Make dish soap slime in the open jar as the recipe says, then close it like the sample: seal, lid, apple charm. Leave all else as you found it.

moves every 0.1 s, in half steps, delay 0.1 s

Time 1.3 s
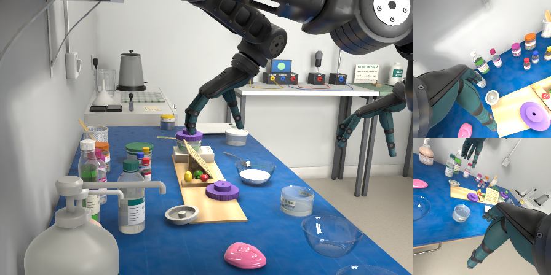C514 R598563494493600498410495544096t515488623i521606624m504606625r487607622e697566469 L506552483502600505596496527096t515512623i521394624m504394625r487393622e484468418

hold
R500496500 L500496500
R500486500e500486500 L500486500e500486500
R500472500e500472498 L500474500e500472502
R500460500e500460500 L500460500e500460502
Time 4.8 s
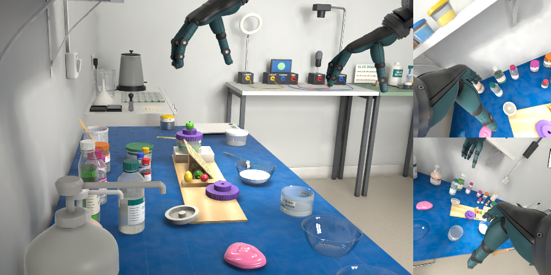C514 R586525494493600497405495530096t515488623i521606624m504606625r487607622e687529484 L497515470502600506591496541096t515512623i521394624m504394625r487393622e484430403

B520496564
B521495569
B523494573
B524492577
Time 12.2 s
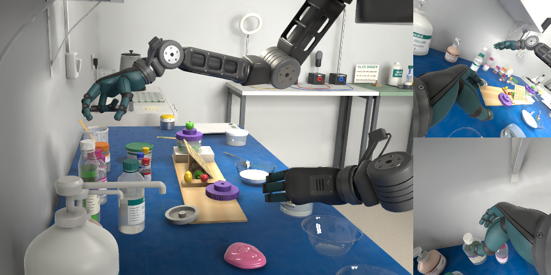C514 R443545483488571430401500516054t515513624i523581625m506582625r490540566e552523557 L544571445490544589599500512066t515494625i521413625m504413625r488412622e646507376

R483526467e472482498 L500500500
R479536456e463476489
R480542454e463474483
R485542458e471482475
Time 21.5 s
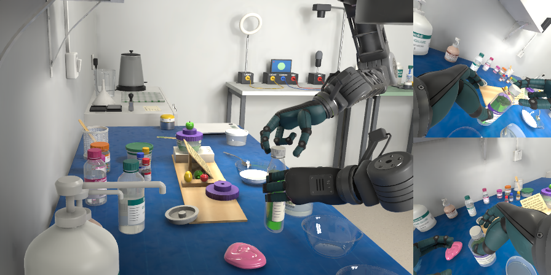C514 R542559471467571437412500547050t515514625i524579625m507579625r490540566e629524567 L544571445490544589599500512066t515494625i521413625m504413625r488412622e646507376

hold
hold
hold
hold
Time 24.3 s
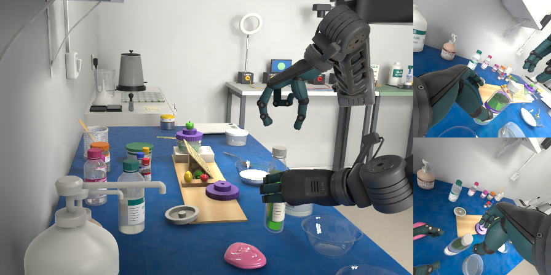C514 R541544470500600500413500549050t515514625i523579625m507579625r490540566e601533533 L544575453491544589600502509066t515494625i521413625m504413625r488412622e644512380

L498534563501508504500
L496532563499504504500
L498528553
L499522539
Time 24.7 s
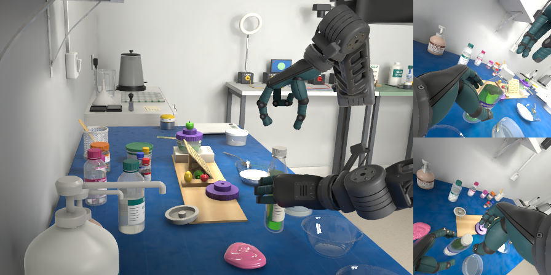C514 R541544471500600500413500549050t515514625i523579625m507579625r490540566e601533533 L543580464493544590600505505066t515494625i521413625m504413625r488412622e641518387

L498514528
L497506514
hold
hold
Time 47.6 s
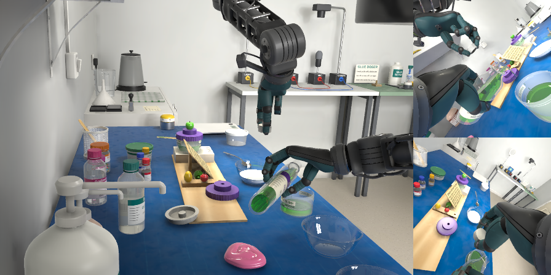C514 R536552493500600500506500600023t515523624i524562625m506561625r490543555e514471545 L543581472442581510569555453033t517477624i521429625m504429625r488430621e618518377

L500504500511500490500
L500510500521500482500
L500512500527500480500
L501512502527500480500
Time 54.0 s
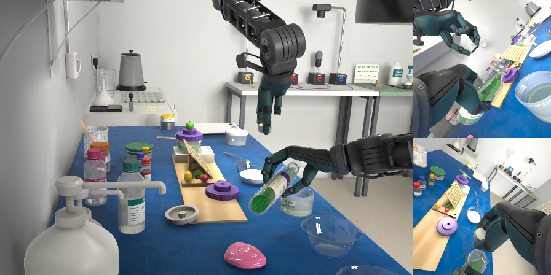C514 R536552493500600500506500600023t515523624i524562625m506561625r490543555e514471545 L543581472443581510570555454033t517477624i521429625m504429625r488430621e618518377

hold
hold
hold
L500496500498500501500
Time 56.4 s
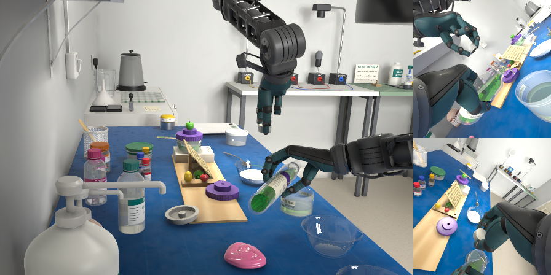C514 R536552493500600500506500600023t515523624i524562625m506561625r490543555e514471545 L543581472442581509569555453033t517477624i521429625m504429625r488430621e618519377

hold
hold
hold
hold
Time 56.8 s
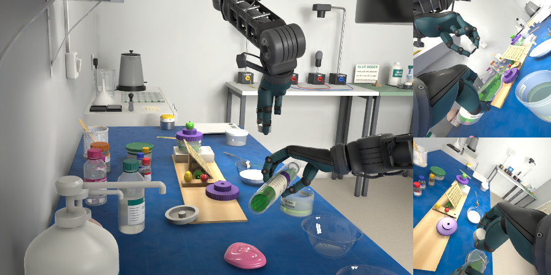C514 R536552493500600500506500600023t515523624i524562625m506561625r490543555e514471545 L543581472442581509569555453033t517477624i521429625m504429625r488430621e618519377

hold
Rt499513497 L500496500498500501500
hold
L502496500498500501500
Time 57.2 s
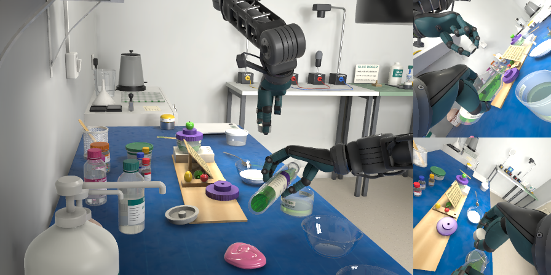C514 R536552493500600500506500600023t514523624i524561625m506561625r490543555e514471545 L543581472441580508569555452033t517477624i521429625m504429625r488430621e618519378

hold
L500498500
hold
hold
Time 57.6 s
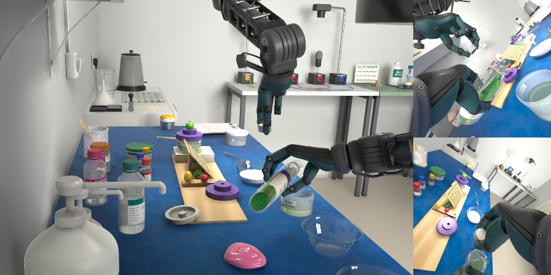C514 R536552493500600500506500600023t514523624i524561625m506561625r490543555e514471545 L543580472441580508568555452033t517477624i521429625m504429625r488430621e619519378

hold
hold
hold
hold
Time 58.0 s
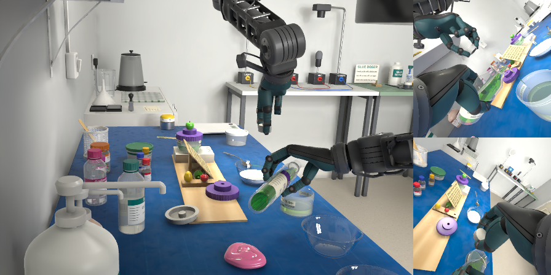C514 R536552493500600500506500600023t514523624i524561625m506561625r490543555e514471545 L543580472441580508568555452033t517477624i521429625m504429625r488430621e619519378

hold
hold
hold
Rt502513497
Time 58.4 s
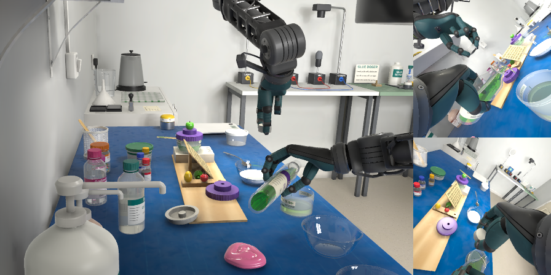C514 R536552493500600500506500600023t514523624i524561625m506561625r490543555e514471545 L543580472441580508568555452033t517477624i521429625m504429625r488430621e619519378

hold
hold
hold
hold
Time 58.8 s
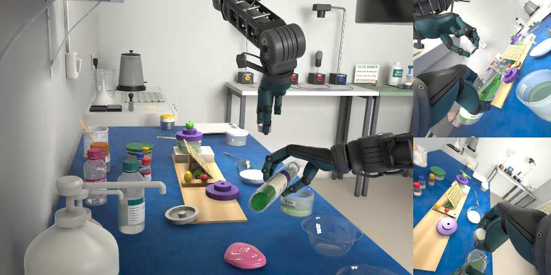C514 R536552493500600500506500600023t515523624i524561625m506561625r490543555e514471545 L543580472441580508568555452033t517477624i521429625m504429625r488430621e619519378

hold
hold
hold
hold
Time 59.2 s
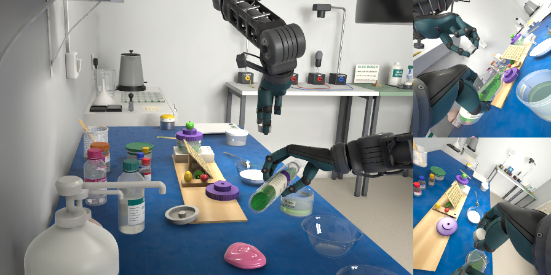C514 R536552493500600500506500600023t515523624i524561625m506561625r490543555e514471545 L543580472441580508568555452033t517477624i521429625m504429625r488430621e619519378

hold
hold
hold
hold
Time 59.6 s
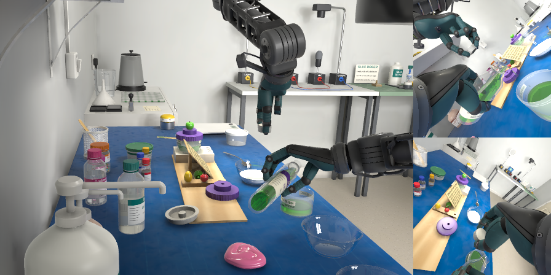C514 R536552493500600500506500600023t515523624i524561625m506561625r490543555e514471545 L543580472441580508568555452033t517477624i521429625m504429625r488430621e619519378

hold
hold
L500500500502500499500
L500504500510500492500
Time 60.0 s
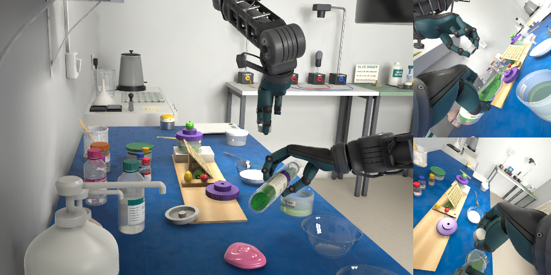C514 R536552493500600500506500600023t515523624i524561625m506561625r490543555e514471545 L543580472441580508568555452033t517477624i521429625m504429625r488430621e619519378

L500508500521500482500
L502512500528500478500
L502512500527500480500
L502506500517500488500
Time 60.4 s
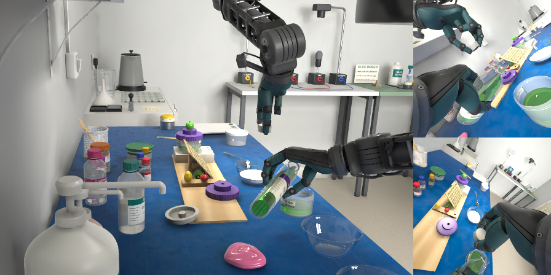C514 R536552493500600500506500600023t515523624i524561625m506561625r490543555e514471545 L544583472451585521575553460033t517477624i521429625m504429625r488430621e618517376

L500500500
hold
hold
hold
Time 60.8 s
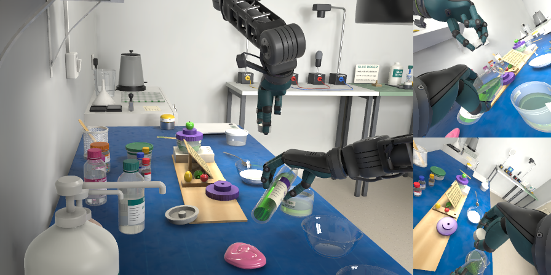C514 R536552493500600500506500600023t515523624i524561625m506561625r490543555e514471545 L544583473455585525577552463033t517477624i521429625m504429625r488430621e618517375

hold
hold
Rt500513497
hold
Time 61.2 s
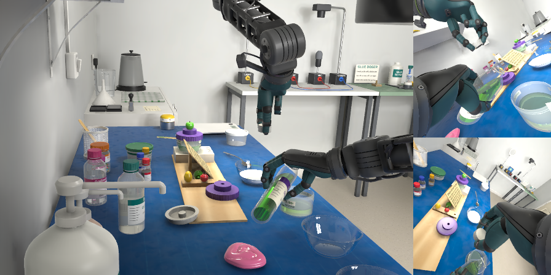C514 R536552493500600500506500600023t515523624i524561625m506561625r490543555e514471545 L544583473454585525577552463033t517477624i521429625m504429625r488430621e618517375

hold
hold
hold
hold
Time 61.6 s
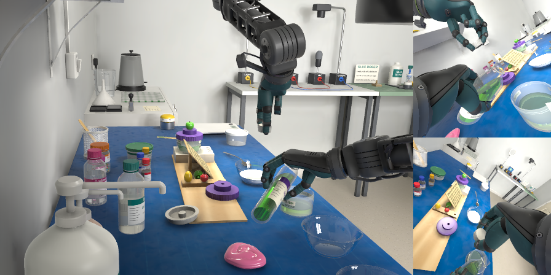C514 R536552493500600500506500600023t515523624i524561625m506561625r490543555e514471545 L544583473454585525577552463033t517477624i521429625m504429625r488430621e618517375

hold
hold
hold
hold
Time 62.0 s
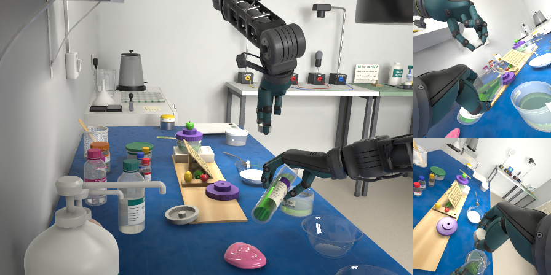C514 R536552493500600500506500600023t515523624i524561625m506561625r490543555e514471545 L544583473454585525577552463033t517477624i521429625m504429625r488430621e618517375

hold
L501494502508500494500
L503488505515500487500
L504480507525500481500
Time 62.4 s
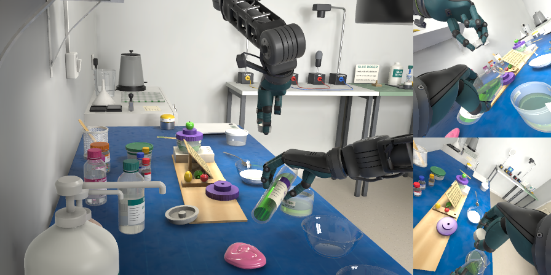C514 R536552493500600500506500600023t515523624i524561625m506561625r490543555e514471545 L544583473457586528579551465033t517477624i521429625m504429625r488430621e617516374

L508476510531500474500
L508470508538500470500
R499496498 L505464503542500469500
R500482490 L497458493544496471500
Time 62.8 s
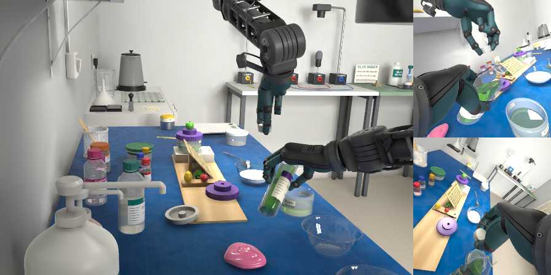C514 R536552493500600500506500600023t515523624i524561625m506561625r490543555e514471545 L546578476473583548588542476033t517477624i521429625m504429625r488430621e617512370

R505462481 L490458483544492471500
R508442465e495462470 L487468476546492472500
R511432453e494442455 L487480478545492474500
R514446450 L490498481538492478500
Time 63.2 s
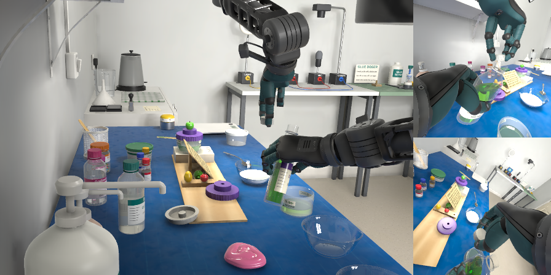C514 R537545489500600500506500600023t515523624i524561625m506561625r490543555e513468542 L545570474485570570595529490033t517477624i521429625m504429625r488430621e620509367

R515470454 L491508486531492483500e599536577
R515486454 L495518485527494482500e601538597
R514510450e513520454 L494530482524494483500e574536595
R513538445e521558456 L492538482522494487500
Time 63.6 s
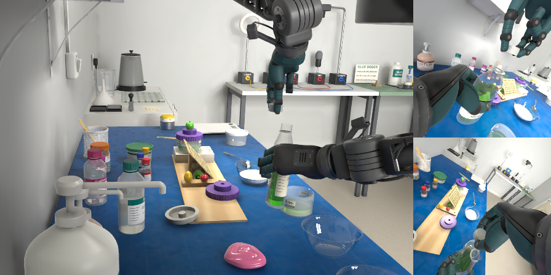C514 R540537479500600500506500600023t515523624i524561625m506561625r490543555e514462532 L544571471491553584599516500033t516477624i521429625m504429625r488430621e637515380

R510548455e522570468 L494542488514496491500
R509544469t501514497e521564480 L499542496507498496500
R504528484e512536491 L498528500
R501510494e505512497
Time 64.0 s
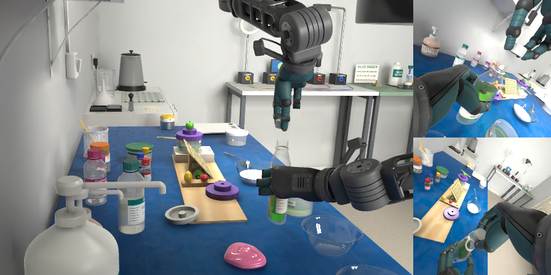C514 R543546469501600500506500600023t515523624i524561625m506561625r490543555e519476524 L543580469492543590600508505033t516477624i521429625m504429625r488430621e643522395

Re502504500
L498498500
hold
hold
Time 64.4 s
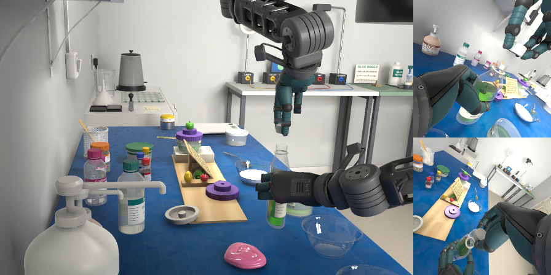C514 R543546469501600500506500600023t515523624i524561625m506561625r490543555e519477525 L543580469492544590600508505033t516477624i521429625m504429625r488430621e643522395

R500500500
R500502500 L500500500
R500508500e501510502 L498504500498500501500
R500512500e505520503 L498508500496500501500
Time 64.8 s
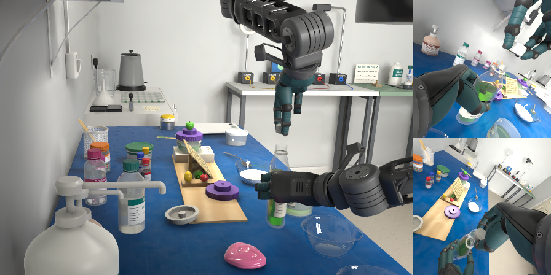C514 R543547469500600500506500600023t515523624i524561625m506561625r490543555e519477525 L543581469492544590600508505033t516477624i521429625m504429625r488430621e643522395

R500512500e507524506 L498508500496500501500
R500510500e507522506 L500506498498500501500
R500512500e507522504 L499506498
R500512500e505518503 L500506500
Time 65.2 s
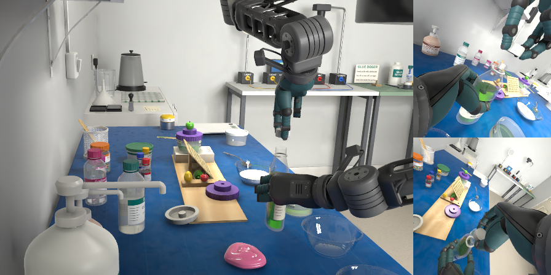C514 R543549469501600500506500600023t515523624i524561625m506561625r490543555e520482526 L542582469492546588599509504033t516477624i521429625m504429625r488430621e643522396

Re503512503 L500506500t504465487i499518495r500503500
L500506500
L500508500
L500498500
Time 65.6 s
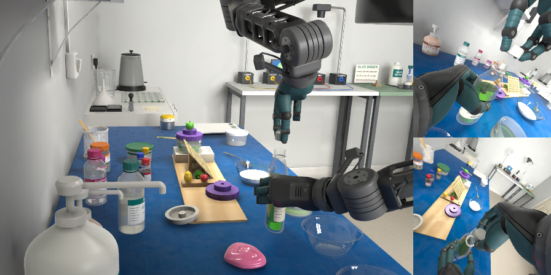C514 R543550469500600500506500600023t515523624i524561625m506561625r490543555e521484526 L542583469492546589599510504033t517477624i521429625m504429625r488430621e643523397

Lt501465487r500503499
hold
hold
hold
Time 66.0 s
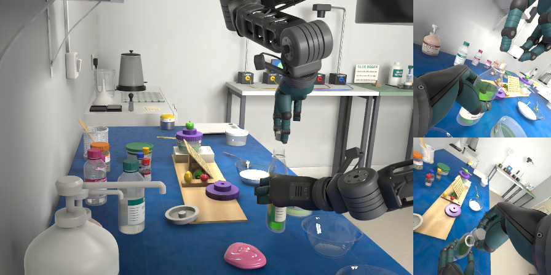C514 R543550469500600500506500600023t515523624i524561625m506561625r490543555e521484526 L542583469492546588599509504033t518477624i521428625m504429625r488431621e643523397

hold
hold
R498504500
R496510499e505514503
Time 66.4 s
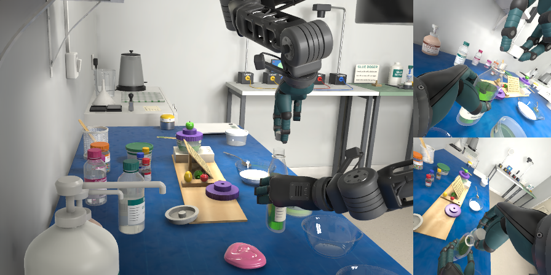C514 R543550469500600500506500600023t515523624i524561625m506561625r490543555e521484526 L542583469492546588599509504033t518477624i521429625m504429625r488431621e643523397

R496512499e507520504 Lt500465487
R496512499e507518504
R494510499e506512501
R494510499 L500500498
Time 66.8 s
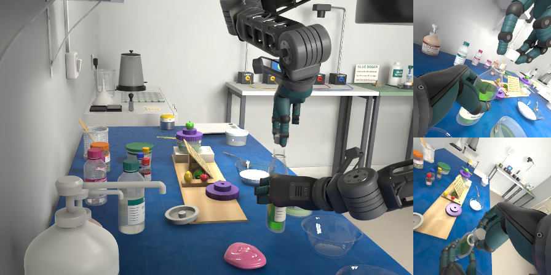C514 R542553468501600500506500600023t515523624i524561625m506561625r490543555e522487527 L542583469492546588599509504033t517477624i521429625m504429625r488431621e642522397

R496510499
R498510500
R498510500
R500510500
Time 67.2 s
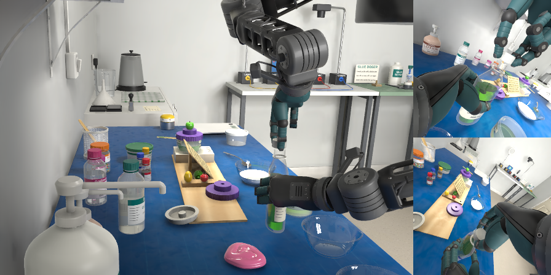C514 R541555468500600500506500600023t515523624i524561625m506561625r490543555e523488526 L542583469492546589599509504033t517477624i521429625m504429625r488431621e643522397

R500508500e506514501
R500508500e507518504
R500510500t501515496i498493498
R500498500t501517496i498492498m500492497 L500498500
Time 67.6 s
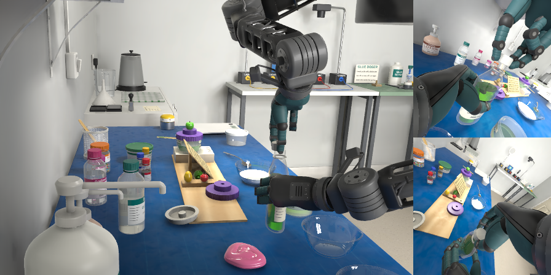C514 R541556468501600500506500600023t515523624i524562625m506561625r490543555e524490527 L542583469492546589599509504033t517477624i521429625m504429625r488431621e643522397

hold
hold
hold
hold
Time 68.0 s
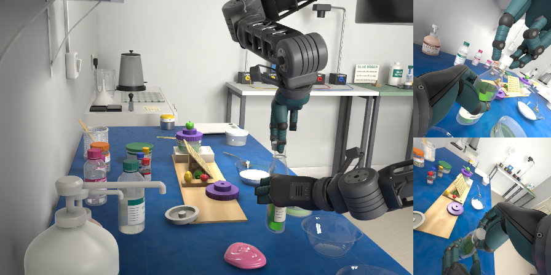C514 R541556468501600500506500600023t515524624i524562626m507561625r490543555e524490527 L542583469492546588599509504033t517477624i521429625m504429625r488431621e643522397

hold
R500502500t501513497i499494498m500493497
hold
hold
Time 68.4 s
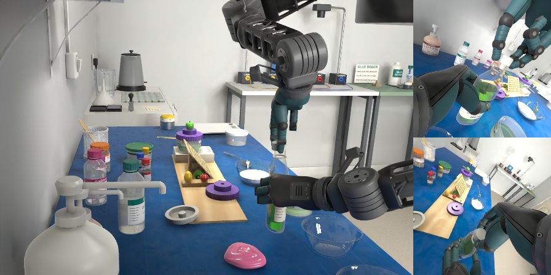C514 R541556468500600500506500600023t515524624i524562626m507561625r490543555e524490527 L542583469492546588599509504033t517477624i521429625m504429625r488431621e643522397

R500502500t501515497i498493498
Rt501516496i498492497m499492497
R500500500t501518496i498491497
R500498500
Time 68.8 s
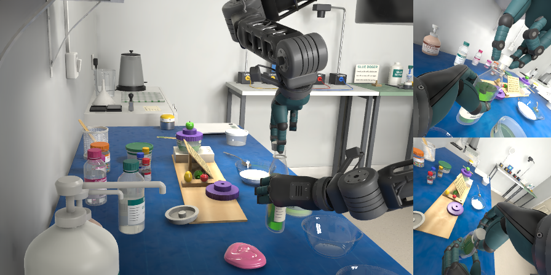C514 R541556468500600500506500600023t515523624i523562625m507561625r490543555e524490527 L542583469492546589599509504033t517477624i521429625m504429625r488431621e643522397

R499500498
R498498500t501513497i499494498m500494497
R500496502
R499498504
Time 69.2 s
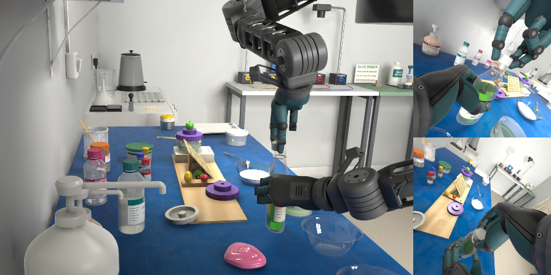C514 R541555468500600500506500600023t515523624i523562625m506561625r490543555e523490527 L542583469492546589599509504033t516477624i521429625m504429625r488431621e643522397

R500502502t500513497m500493498
R500504500 Lt500465487
R500504500
R500504500
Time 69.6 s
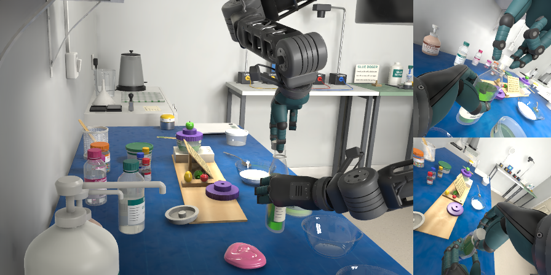C514 R541556468500600500506500600023t515523624i523562625m507561625r490543555e524490527 L542583469492546589599509504033t516477624i521429625m504429625r488431621e643522397

hold
Rt501514497i499493498
R500502498t501515497i499492498m499492497
R502500499t501517496m499491496
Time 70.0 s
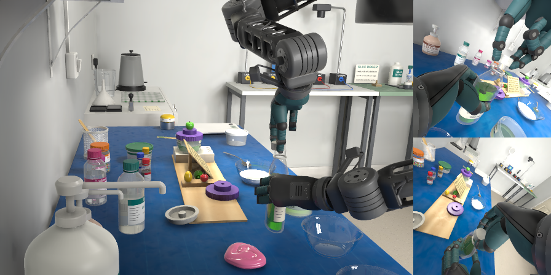C514 R541556468500600500506500600023t514523624i523562625m507561625r490543555e524490527 L542583469492546589599509504033t516477624i521429625m504429625r487430621e643522397

R504500499t501518496i499491497 L500500498
R504498499
R503496497t501513497i499494498m500493497
R499500496
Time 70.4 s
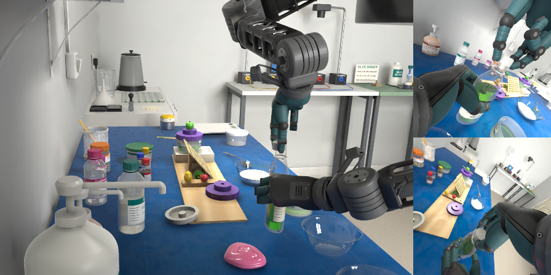C514 R542555468500600500506500600022t514523624i524561625m506561625r490543555e524490527 L542583469492546589599509504033t516477624i521429625m504429625r487430621e643522397

R499502498
R500504500
hold
R500504500
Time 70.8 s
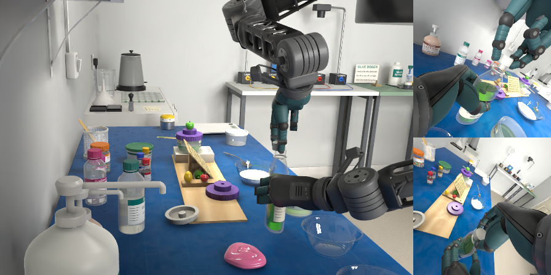C514 R541556468500600500506500600023t515523624i524561625m506561625r490543555e524490526 L542583469492546589599509504033t516477624i521429625m504429625r487430621e643522397

Rt500514497
R501502502
R502500500t501516497i498493498
R498498500t501518496i498492498m500492497
